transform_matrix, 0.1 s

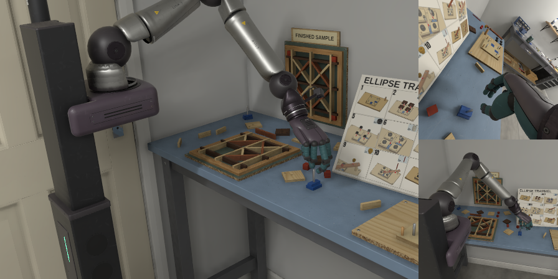R 428 -395 962, -1 -2 -100, -12 -99 2, 20, tips 15 29 124, 24 65 125, 7 65 125, -10 40 66, -21 39 59. Base. Camera -475 -1225 1508, 53 78 -35, 81 -59 -8
matrix: 0.993 -0.119 -0.006 0.428 -0.119 -0.993 -0.020 -0.395 -0.003 0.020 -1.000 0.962; gripper: 0.020; thumb: 0.015 0.029 0.124; index: 0.024 0.065 0.125; middle: 0.007 0.065 0.125; ring: -0.010 0.040 0.066; little: -0.021 0.039 0.059
base: 0.000 0.000 0.000

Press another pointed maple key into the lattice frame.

matrix: 0.965 -0.264 -0.013 0.450 -0.264 -0.964 -0.037 -0.464 -0.002 0.039 -0.999 0.961; gripper: 0.021; index: 0.024 0.064 0.125; middle: 0.007 0.065 0.126
